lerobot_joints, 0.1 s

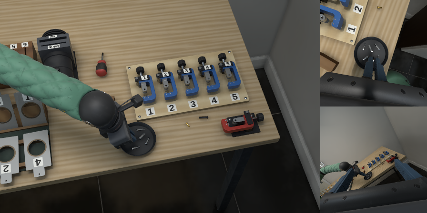R joints 26 74 -15 143 64 -24 -134, 599 -224 261, 67 74 -7, 67 -64 -37, 110. L joints 108 58 -110 129 -101 65 45, 656 202 52, 31 -17 -93, -48 -88 0, 7. Torso joints 498. Camera 307 -236 1182, 36 34 -87, 70 -71 1
{"right_j1.pos": 26.3, "right_j2.pos": 74.4, "right_j3.pos": -15.5, "right_j4.pos": 142.5, "right_j5.pos": 64.4, "right_j6.pos": -24.3, "right_j7.pos": -133.5, "right_grip.pos": 100, "left_j1.pos": 107.7, "left_j2.pos": 58.3, "left_j3.pos": -110.0, "left_j4.pos": 129.3, "left_j5.pos": -101.0, "left_j6.pos": 65.1, "left_j7.pos": 44.7, "left_grip.pos": 6, "t1.pos": 497.6}

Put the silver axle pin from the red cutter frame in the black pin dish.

{"right_j1.pos": 26.4, "right_j2.pos": 74.4, "right_j3.pos": -15.5, "right_j4.pos": 142.5, "right_j5.pos": 64.4, "right_j6.pos": -24.3, "right_j7.pos": -133.5, "right_grip.pos": 100, "left_j1.pos": 107.4, "left_j2.pos": 58.5, "left_j3.pos": -110.1, "left_j4.pos": 129.4, "left_j5.pos": -101.5, "left_j6.pos": 64.9, "left_j7.pos": 44.8, "left_grip.pos": 0, "t1.pos": 497.5}
